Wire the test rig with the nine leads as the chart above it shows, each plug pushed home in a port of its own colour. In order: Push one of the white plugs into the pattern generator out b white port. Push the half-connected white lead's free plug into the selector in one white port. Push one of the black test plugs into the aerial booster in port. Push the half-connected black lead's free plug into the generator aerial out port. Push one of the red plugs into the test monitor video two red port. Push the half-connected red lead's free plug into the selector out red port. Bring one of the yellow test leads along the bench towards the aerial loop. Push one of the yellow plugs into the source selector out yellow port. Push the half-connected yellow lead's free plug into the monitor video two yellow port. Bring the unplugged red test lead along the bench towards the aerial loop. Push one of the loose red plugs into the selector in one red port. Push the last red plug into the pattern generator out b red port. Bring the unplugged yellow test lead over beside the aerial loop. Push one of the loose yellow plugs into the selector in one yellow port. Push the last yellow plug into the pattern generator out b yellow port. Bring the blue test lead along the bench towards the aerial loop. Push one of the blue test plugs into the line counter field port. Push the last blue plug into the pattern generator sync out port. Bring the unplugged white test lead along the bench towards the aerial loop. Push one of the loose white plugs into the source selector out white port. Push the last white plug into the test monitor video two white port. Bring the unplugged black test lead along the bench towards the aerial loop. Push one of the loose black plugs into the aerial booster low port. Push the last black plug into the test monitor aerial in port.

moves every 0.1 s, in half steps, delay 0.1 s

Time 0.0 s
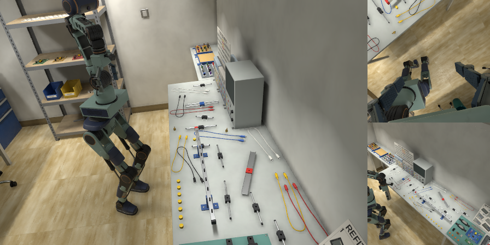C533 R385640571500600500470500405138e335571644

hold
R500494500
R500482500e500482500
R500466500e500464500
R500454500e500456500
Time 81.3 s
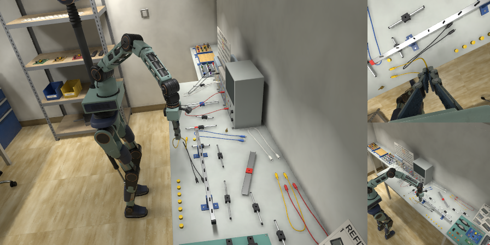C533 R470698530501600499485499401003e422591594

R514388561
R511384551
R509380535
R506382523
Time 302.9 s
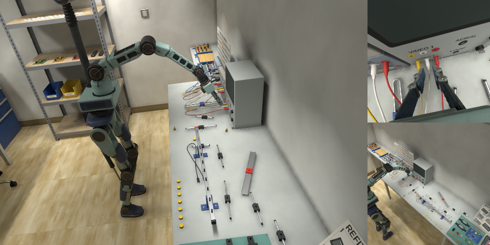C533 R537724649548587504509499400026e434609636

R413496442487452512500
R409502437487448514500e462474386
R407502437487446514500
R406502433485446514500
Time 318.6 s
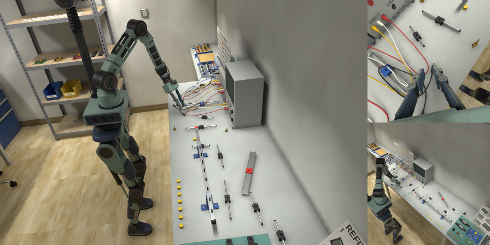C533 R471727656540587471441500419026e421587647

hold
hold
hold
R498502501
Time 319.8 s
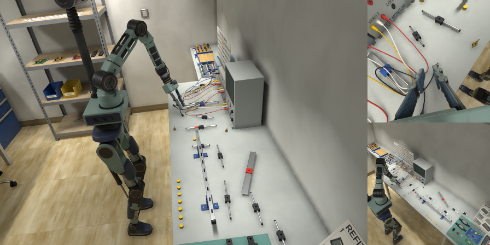C533 R471728656540587471441500419026e422587647

hold
hold
hold
hold
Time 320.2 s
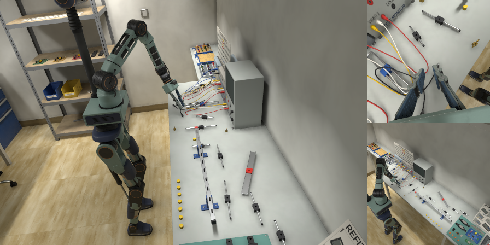C533 R471728656540587471441500419026e422587647

hold
hold
hold
hold
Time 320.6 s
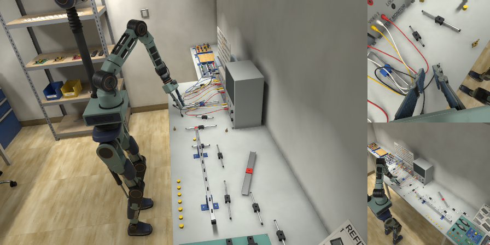C533 R471728656540587471441500419026e422587647

hold
hold
R499500498500510500500
R499500496500518500500
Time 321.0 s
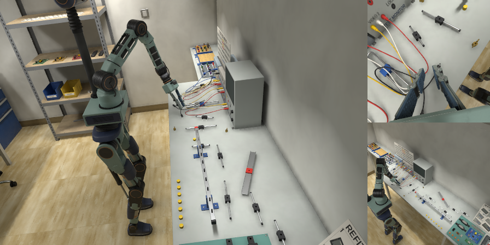C533 R471728656540587471441500419026e422587647

R500500494500526500500
R499500490500536500500
R499500490500542500500
R499502490500544500500
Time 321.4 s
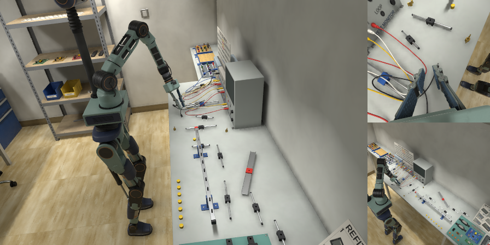C533 R471728655534587463426500433026e424589647

R499502490500542500500
R500500492500536500500
R498500494500526500500
R499500496500518500500
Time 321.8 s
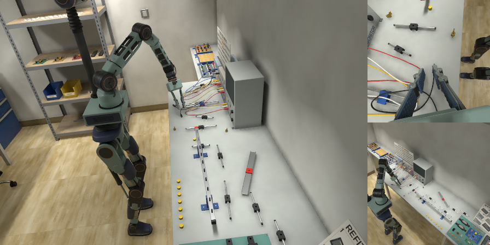C533 R471728653521587455409500458026e428593646

R499500496500510500500
hold
hold
hold
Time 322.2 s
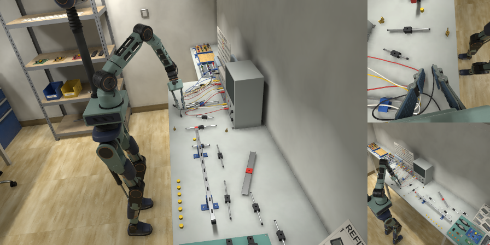C533 R470728652517587453406500466026e429594646

hold
hold
hold
hold
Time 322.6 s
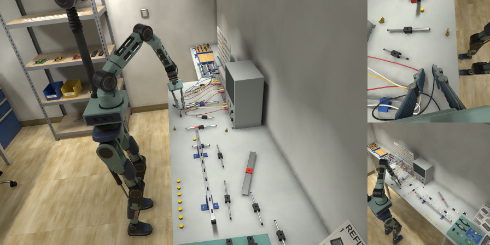C533 R471728652517587453406500466026e429594646

hold
hold
hold
hold
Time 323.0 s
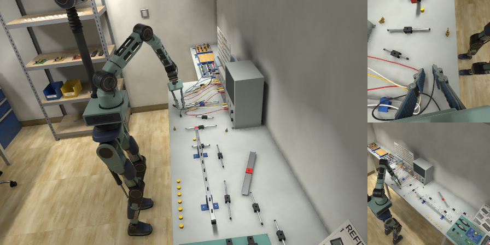C533 R471728652517587453406500466026e429594646

hold
hold
hold
hold
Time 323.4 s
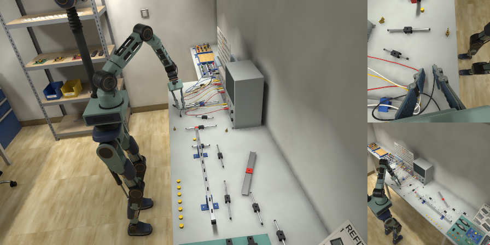C533 R471728652517587453406500466026e429594646

hold
hold
R500502500
R498510499500508500500e510510499
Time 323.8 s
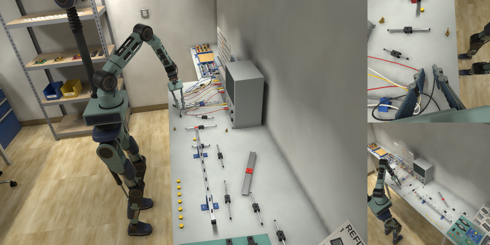C533 R471728652517587453406500466026e429594646

R495520497500516500500e515520502
R493530496500522500500e518530506
R490536494500526500500
R490538494500524500500
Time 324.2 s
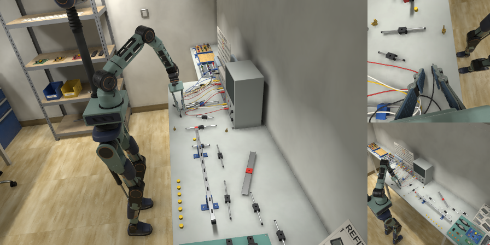C533 R469732652512587451403500476026e432598647

R493536496500518500500
R495530497500510500500
R499524498
R500514500
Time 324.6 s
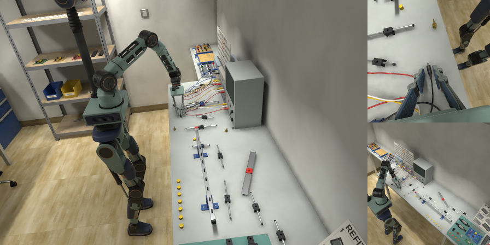C533 R468740651505586450400500490026e435605649

hold
R500508500500500500490
R500508500500500500490
R500508500502500499490
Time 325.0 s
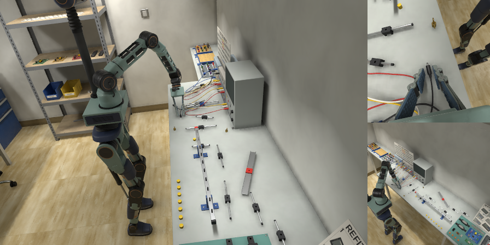C533 R468741651505586449400500490026e435606649

R501508502502500499490
R502506501500500500492
R502506501500500500492
R502506499502500499488
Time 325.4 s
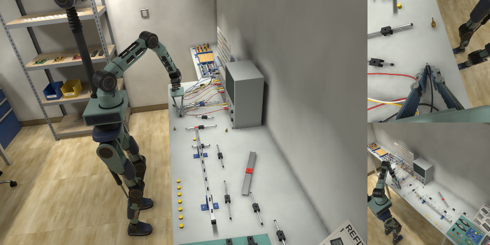C533 R468741651504586450400500491012e435607649

hold
hold
hold
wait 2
R500486508
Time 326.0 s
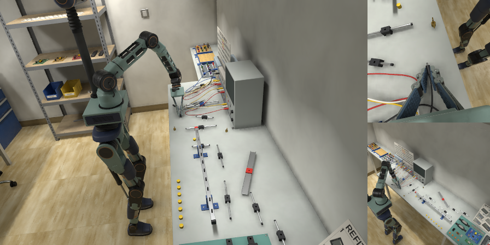C533 R468741651504586450400500491011e435606649

R500466516500498500500
R501438520500494500500
R506418521500486500500e479446483
R516398521500474500500e471432475
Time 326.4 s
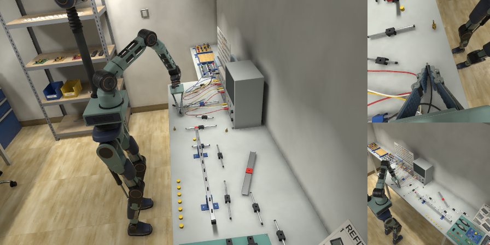C533 R468734653506587450401500489011e433601648

R525388516498462501500e463424468
R530386513498454501500e461424463
R539384515498448501500e460426457
R547388521498448501500e463436454
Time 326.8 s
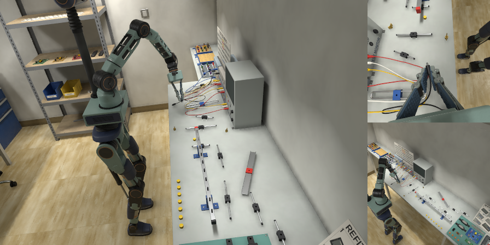C533 R473711657519587454407500463011e425585641

R553394528499448498500e470450456
R562402531499448498500
R567410536500448500500
R576432536500446500500
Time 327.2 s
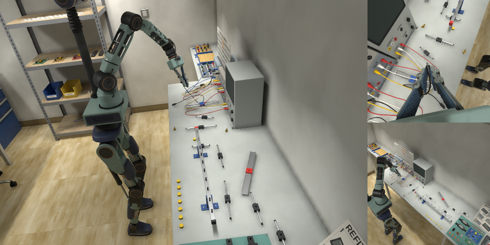C533 R484687663535587465429500430011e418573631

R581462533500446500500
R587496531499446498500
R594524529499446498500
R596548527500448500500
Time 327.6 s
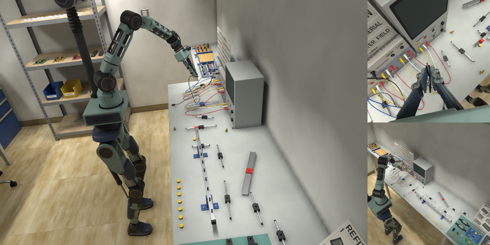C533 R502678670546587481462500407011e421572626

R597562522502450499500
R591564516502458499500e568556482
R582560512502468499500e564562483
R569550511501482498500e552558493
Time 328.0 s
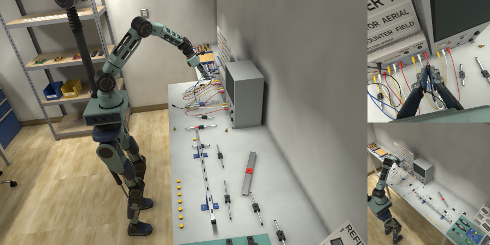C533 R522689675549587498497499400011e435583623

R560542507501492498500e541554500
R547530504
R535524501
R517514502
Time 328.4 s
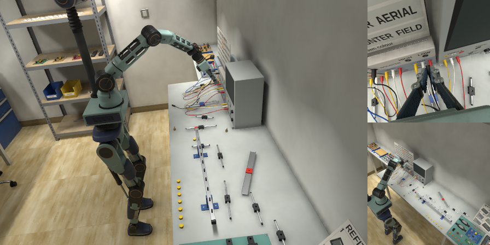C533 R536698677550587503506500400011e444595622

R504506501
hold
hold
R506500500499498502500
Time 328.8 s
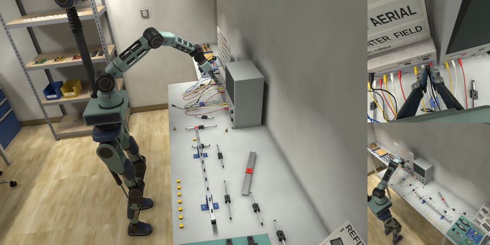C533 R538700677550586503506500400011e446597623

R513502503499498504500
R515502502
R513502501
R513500501
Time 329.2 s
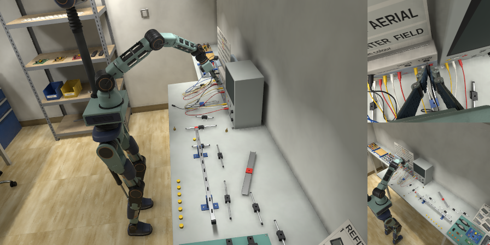C533 R540700677548587503507500400011e448600622

R515500500
R519500501501500498500
R523498500501500496500
R527498501500500494500
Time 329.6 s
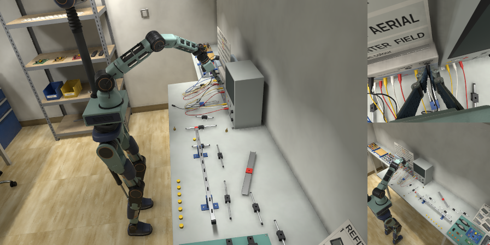C533 R542700678548588503507500400011e449602623

R529498501
R525496502
R521496501
R512498499
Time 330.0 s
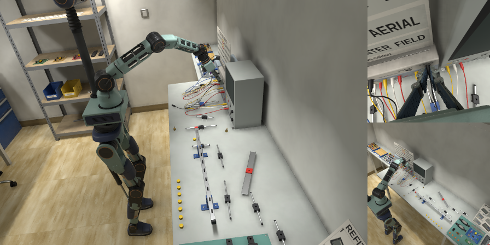C533 R544700678549587503507500400011e449604623

R502498499501498498500
R498498499
R496500499500500500500
R496500499
